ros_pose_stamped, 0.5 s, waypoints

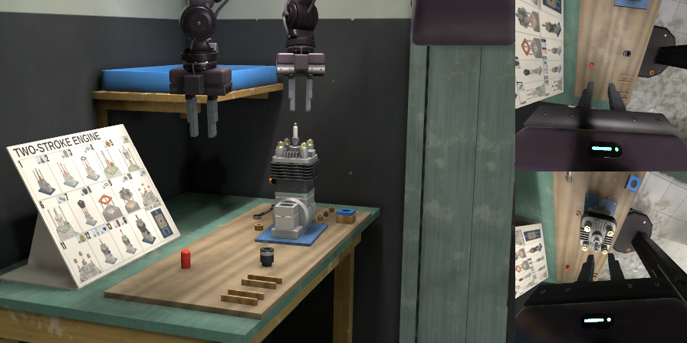R 435 -238 313, -7 19 -98, -94 -35 0, 25. L 521 118 293, 1 -11 -99, -100 -5 0, 26. Base. Camera -92 1473 475, 34 -92 -17, -94 -35 0
right_pose: {position: {x: 0.4352, y: -0.2382, z: 0.3133}, orientation: {x: -0.818, y: 0.566, z: 0.083, w: 0.059}}
right_gripper: {position: 0.0250}
left_pose: {position: {x: 0.5210, y: 0.1182, z: 0.2935}, orientation: {x: 0.725, y: -0.686, z: 0.040, w: 0.037}}
left_gripper: {position: 0.0262}
base: {forward: 0.0000, left: 0.0000, turn_left: 0.000}

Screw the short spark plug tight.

right_pose: {position: {x: 0.4426, y: -0.2293, z: 0.2773}, orientation: {x: -0.881, y: 0.473, z: -0.001, w: -0.001}}
left_pose: {position: {x: 0.5212, y: 0.1181, z: 0.2934}, orientation: {x: 0.725, y: -0.687, z: 0.039, w: 0.037}}
base: {forward: 0.0000, left: -0.0002, turn_left: 0.000}
